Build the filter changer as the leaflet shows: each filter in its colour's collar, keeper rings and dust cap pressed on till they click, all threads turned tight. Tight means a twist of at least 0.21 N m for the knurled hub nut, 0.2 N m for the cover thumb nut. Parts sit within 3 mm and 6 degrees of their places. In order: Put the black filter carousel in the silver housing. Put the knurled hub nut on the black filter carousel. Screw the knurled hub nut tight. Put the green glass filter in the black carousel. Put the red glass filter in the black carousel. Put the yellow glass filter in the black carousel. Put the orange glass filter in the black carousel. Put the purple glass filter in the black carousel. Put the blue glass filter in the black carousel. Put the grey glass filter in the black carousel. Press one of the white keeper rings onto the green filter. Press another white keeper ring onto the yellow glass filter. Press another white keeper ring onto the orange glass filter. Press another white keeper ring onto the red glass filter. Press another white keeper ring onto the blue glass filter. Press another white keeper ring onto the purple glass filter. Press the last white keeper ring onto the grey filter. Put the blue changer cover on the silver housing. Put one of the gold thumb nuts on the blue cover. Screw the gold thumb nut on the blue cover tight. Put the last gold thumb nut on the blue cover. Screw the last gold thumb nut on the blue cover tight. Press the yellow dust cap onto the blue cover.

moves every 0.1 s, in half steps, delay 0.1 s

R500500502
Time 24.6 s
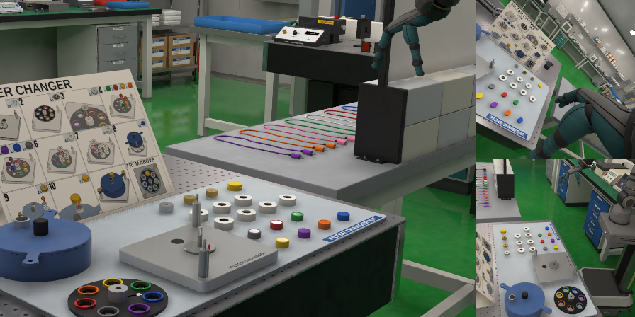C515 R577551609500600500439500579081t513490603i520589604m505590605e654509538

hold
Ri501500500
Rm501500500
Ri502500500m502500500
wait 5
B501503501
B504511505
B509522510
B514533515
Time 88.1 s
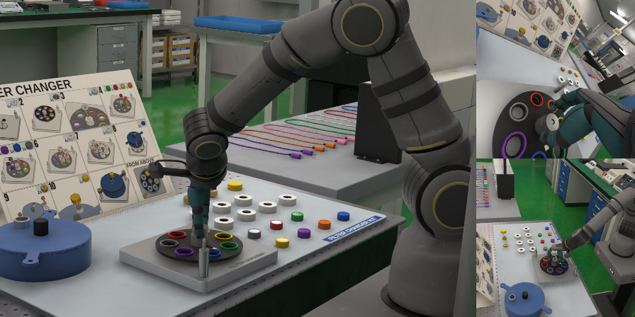C515 R490617569501600500483500599036t512515605i520563605m506563605e551519513

R502500498498396502500
R502500502500418500500
R501498506502438502500
R501498506500456500500
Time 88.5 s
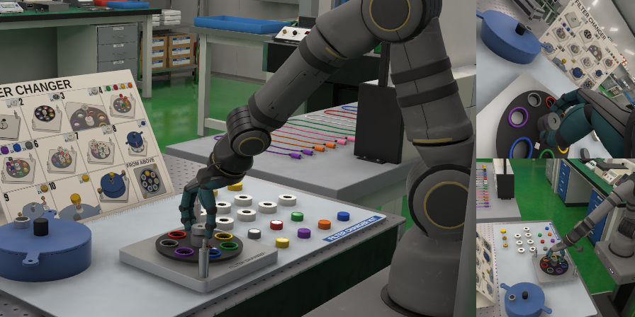C515 R491617569501600500431501573036t512515604i520563605m506563605e558517519

R501500504500462500500
R500500502500462500500
R500502502500460500500e535506553
R500500502500460500500
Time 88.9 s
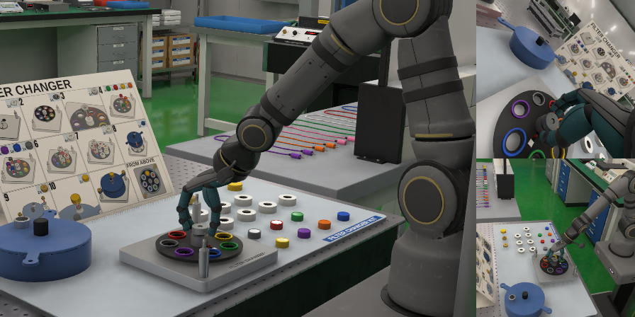C515 R491617569501600500416501555036t512515604i520563605m506563605e564517527

R500502502498446500500
R498500502498430500500e564536602
R499496504498414502500
R500494502498396502500
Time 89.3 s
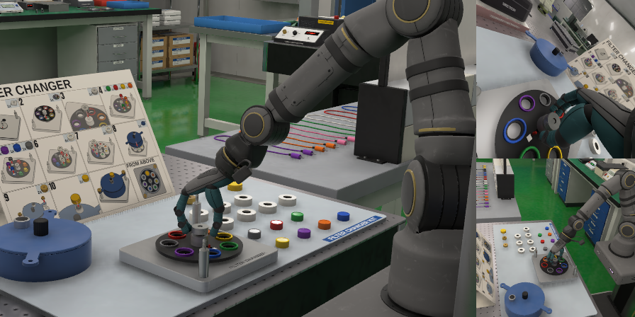C515 R491617569502600500403502525036t512515604i520563605m506563605e573522541

R500496502498382502500
R501500504500404502500
R501502504500444500500
R502504502500480500500
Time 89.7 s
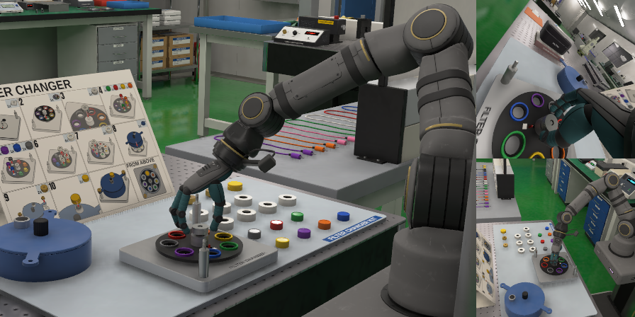C515 R491616569500600500406500465036t512515604i520563605m506563605e581536558

hold
hold
hold
Rt500503500i500497500m500497500
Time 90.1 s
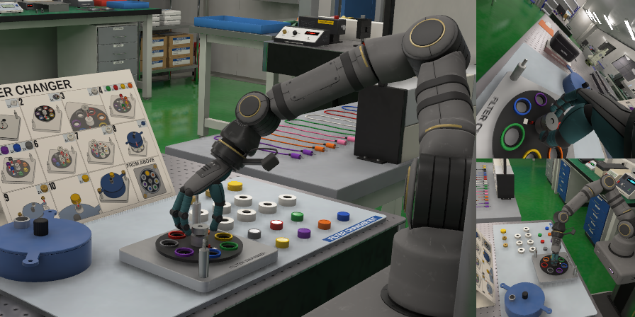C515 R491617569500600500408500461036t512515604i520563605m506563605e581537559

Rt500505500i500495500m500495500
Rt500505500i500495500
Rt500505500i500495500m500495500
Rt500504500i500495500m500495500
Rt500504500i500495500m500495500
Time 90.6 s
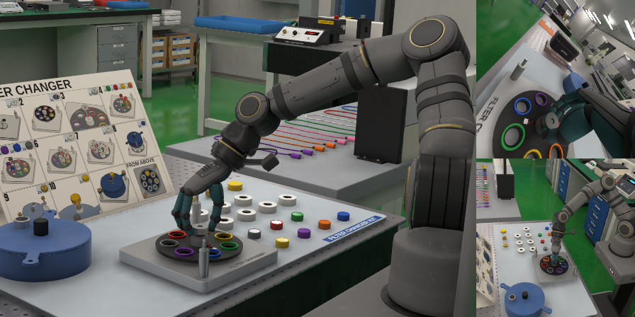C515 R491617569500600500408500461025t513520605i520558605m506558605e581537559

Rt500501500i500499500m499500500
Rt501511497i499495498m499496498
Rt502522493i498490497m499491496
Rt503529488i498486495m500486494
R500498500500504500500i498486495
R500498500500524500500t503528489i498485495
R500498498500544500500m499486495
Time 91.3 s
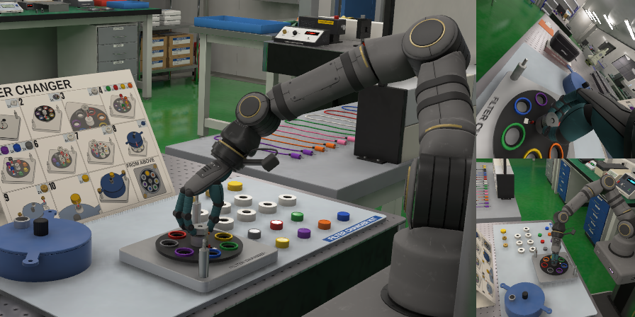C515 R491617569500600500407500462019t513523604i521555605m506555605e581536558

R500498498500556500500
R500498500500552500500t505528488m499486494
R500498502500542500500
R499498504500532500500t510528488
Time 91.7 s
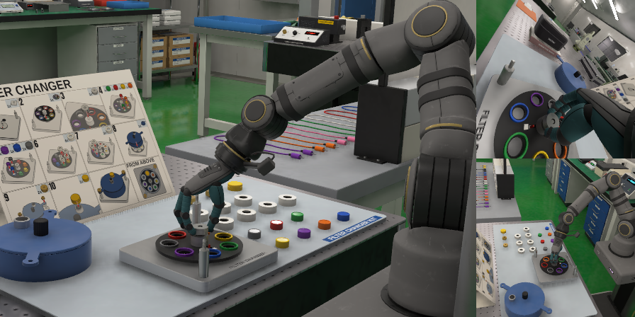C515 R491617569501600500400500491018t507523604i521553605m505556605e579528550

R499498504500520500500
hold
Rt513528489m499484493
hold
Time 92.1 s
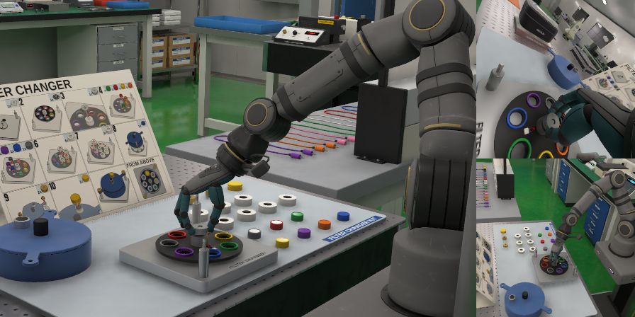C515 R491617569500600499400500502018t507524604i522553605m506556605e578526548

hold
Rt507515496i498493498m499492497
Rt499500500i500499500m499500500
Rt499499500i500501500m500501500
Rt500499500i500502500m500502500
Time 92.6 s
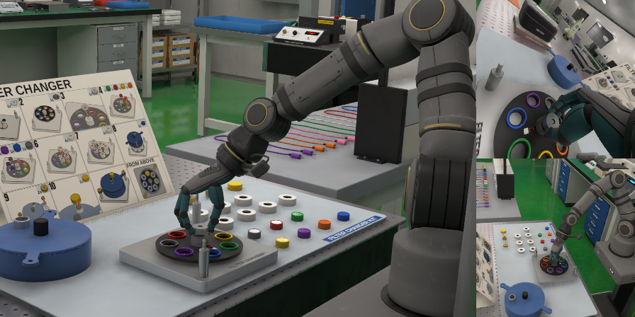C515 R491617569500600500400500502021t507522604i522554605m506557606e578526548

Rt500499500i500502500m500502500
Rt500498500i500502500m500503500
Rt503492500i500508500m500506500
Rt504494500i498508500m500504500
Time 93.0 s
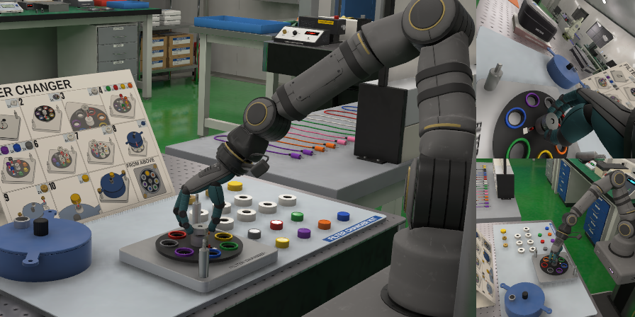C515 R491616569500600500400500502026t507520604i522557605m506560606e577526548

Rt505496500i498505500
hold
hold
Rt501500500
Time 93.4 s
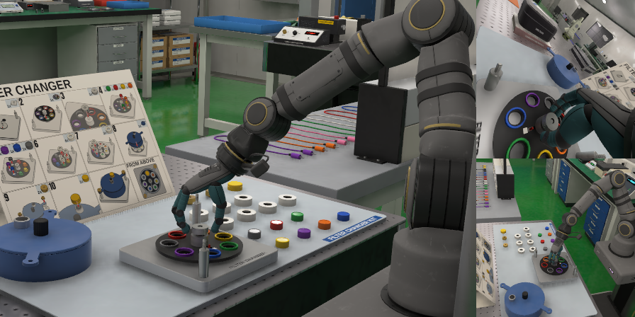C515 R491616569501600500400501502036t512515604i520563605m506563606e577526548

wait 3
R500498500502500500500t501503500i500497500m500496499
Rt501505500i500495500m500494499
Ri500495500
R500500500t500504500i500495500m500495500
Rt500503500i500495500m500496500
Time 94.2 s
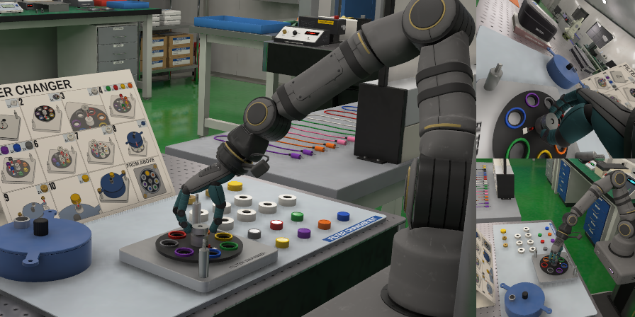C515 R491616569500600501400500502027t513519604i520559605m506558605e577526547

Rt500503500i500495500m500501500
R500500500t500499500i500495500
Rt501509498i499495498m499495498
Rt501518495i498491497m499490497
Rt501513497i498494498m500493498
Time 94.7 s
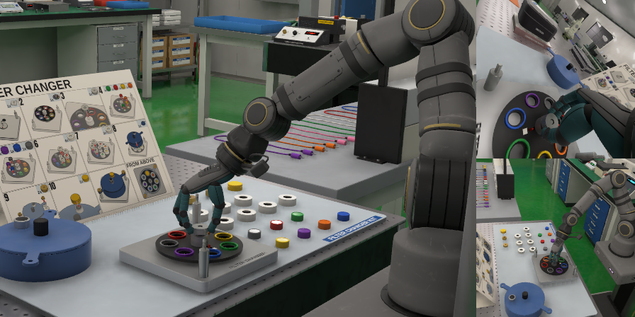C515 R491616569500600501400500502021t513522604i520555605m505556604e577526547

R500500500500504500500t501515496i499493498m500493498
R500500500500522500500t501517495i499491498m500492498
R500500500500542500500t501519494i499491497m499491497
R500500500500558500500t502520494i498490497m499490497
R500500502500562500500t503521493i498489496m500489496
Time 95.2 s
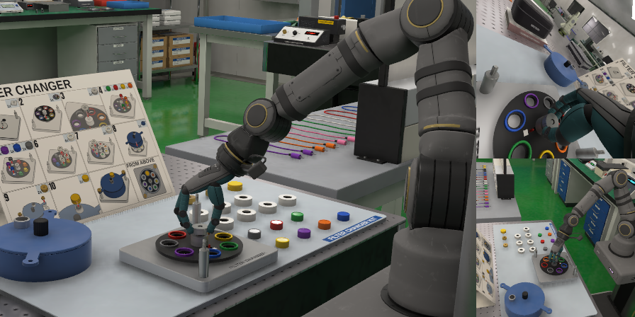C515 R491616569501600500401501517020t511522604i520554605m505556605e573522540

R500500502500556502500t505522493m500488496
R500498502500548502500t508525491i498488496m500486495
R502498502500542502500t510528489i497488496m499485494
R502498502500538500500
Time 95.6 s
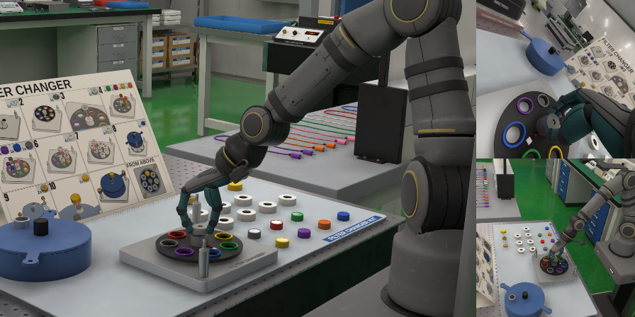C515 R490617569500600500411500547019t506523603i521552605m506556605e564518528

R502498502500536500500t513527489
R501498504500536500500t514527489m499484493
R501498504500538500500e470500454
R501500504500544500500t516527489
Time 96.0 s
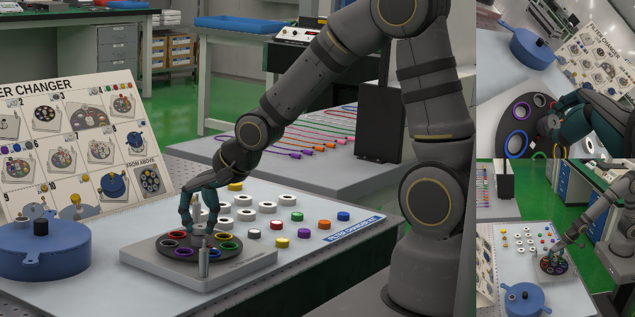C515 R490617568500600500423500564018t505524603i520552605m506557605e559517519

R501500504500554498500t514523492i498490497m498485494
R501498504500546498500t507510498i499496499m499493498
R503498507502530498500t497499500i500501500m500499500
Rt493498499i500503500m500501500
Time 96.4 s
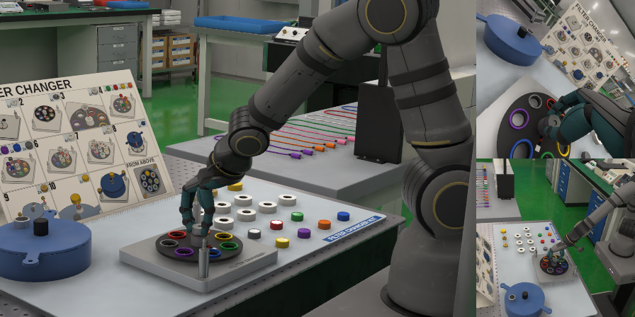C515 R490616568500600500442500581017t512525604i520550605m507558606e554518512

Rt494497499i500504500
Rt496498499i500503500m500502499
Rt499496500i500505500m500504500
Rt503493500i500509500m499507499
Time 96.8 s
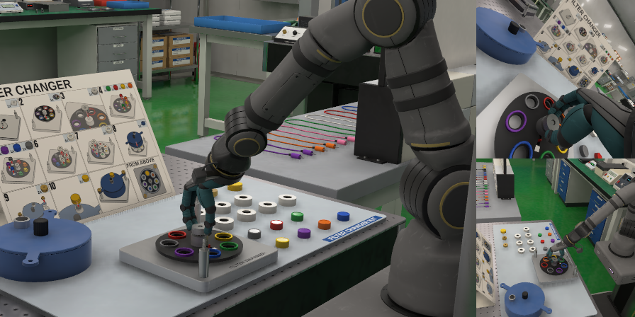C515 R490616569500600501444500583025t506520603i520556605m507560605e553518511

Rt505495501i500509500m499504500
Rt506497501i500505500m499501500
hold
hold
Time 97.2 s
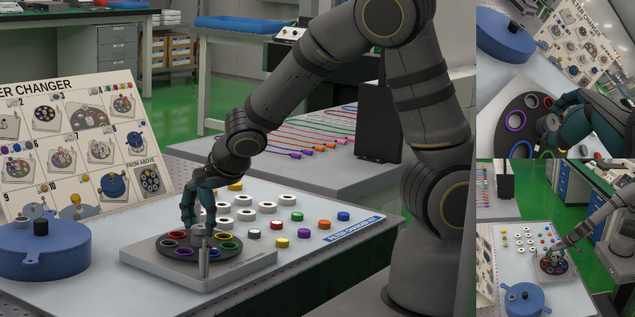C515 R490616569500600501444500583037t510515604i520564605m506565605e553518511

R502500502498500500500
R503500505t501503500i500498500m500497500
Rt501505500i500496500m500495500
Rt501505500m500495500
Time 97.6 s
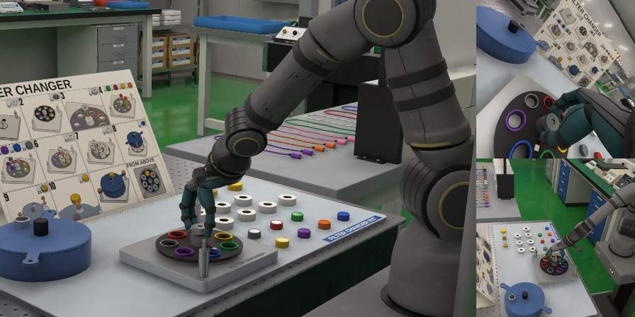C515 R491616569500600500444500583034t512516604i520563605m506563605e554518512

Rt501504500i500496500m500495500
Rt500504500i500496500m500495500
Rm500495500
Rt500499500i500496500m500499499
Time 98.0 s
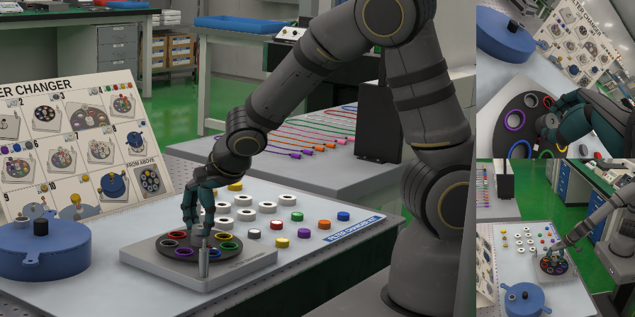C515 R491616569500600500444500583024t513521604i520558605m506557606e554518512

Ri500496500m500500499
hold
Rt501507499i499499500m499496499
Rt502517496i498494498m499491497
Rt502518495i498493498m499490497
R500500500500504500500t501518495i499492498m500490497
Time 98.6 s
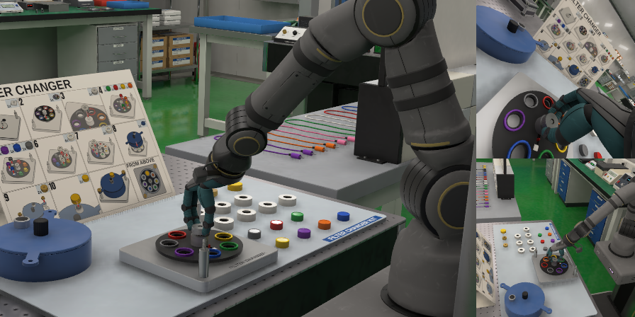C515 R491616569500600500444500583021t513522604i520556605m505556605e554518512

R500500500500522500500t502520493i499490497m500489496
R500500502500542500500t502523492i499489496m500488495
R500498502500558500500
R500500502500564500500t505526490i498488496m499486494e468514478
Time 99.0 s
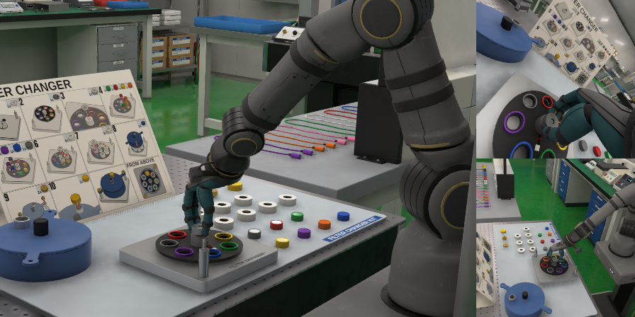C515 R491616569500600500457500590020t510523604i521554605m506556605e550519509

R502500502500566500500t507527489
R502500502500566500500t509527489m498485493
R502498502500566500500t511527489
R500498502500566500500
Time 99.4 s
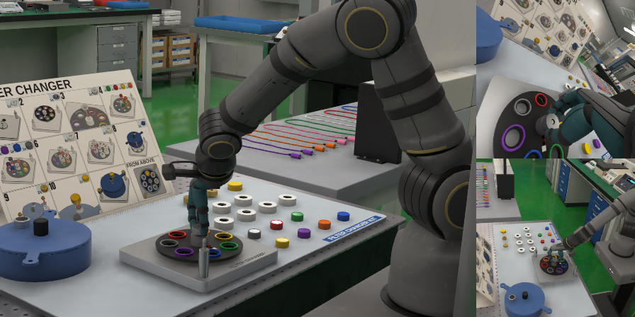C515 R490616569500600500493500600018t506524603i521554604m505556605e544522506

R502498502500566500500t512526490
R502498502500562500500t510520493i498492497m500488495
R504500501498544500500t504507499i499498500m500496499
R502500500t502499500i500501500m499500500
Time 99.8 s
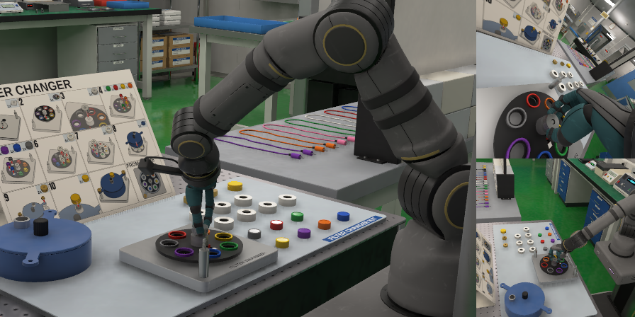C515 R490616569500600500530500595018t505524603i522553604m504556605e538527505

Rt502498500i499501500m500502500
Rt502498500i500501499m500503500
Rt502498500i500502500m500503500
Rt502494500i500505500m500506500
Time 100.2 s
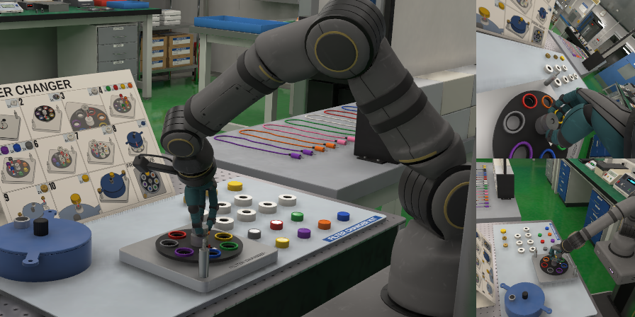C515 R490616569500600499536501593023t506522603i522556605m504558605e537527505

Rt505492501i499508500m501506500
Rt505494501i499506500m501503500
R502498502t504498501m501501500
Rm501500500
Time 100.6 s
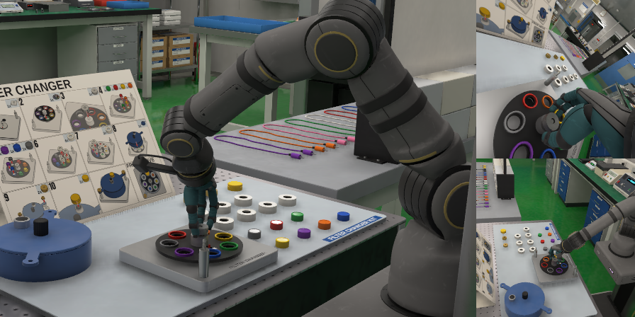C515 R490616569500600499536501593036t511515604i521563605m504563605e537527505

Rt501501500
Rt501500500
Ri499500500
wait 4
R499500504
hold
hold
